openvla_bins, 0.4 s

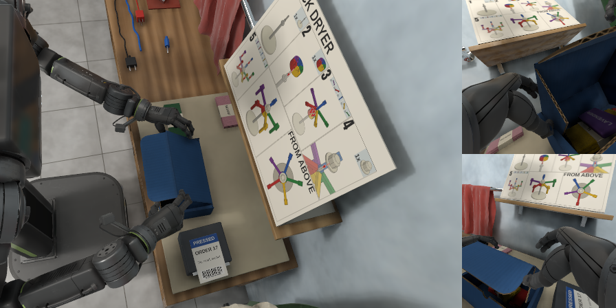R -146 110 850, -3 -33 94, 92 -38 -10, 54, tips 12 6 105, 19 72 105, 5 72 105, -8 34 56, -18 33 50. L -146 -47 1031, 50 68 53, -85 26 47, 52, tips 13 -8 102, 20 -73 105, 5 -73 105, -8 -34 55, -18 -33 50. Base. Camera 1056, 18 -40 -90

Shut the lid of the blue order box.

123 117 151 129 129 128 169 128 128 128 128 128 128 128 128 128 128 128 128 128 128 128 128 128 128 128 128 128 204 128 128 128 128 128 128 128 128 128 128 128 128 128 128 128 128 128 128
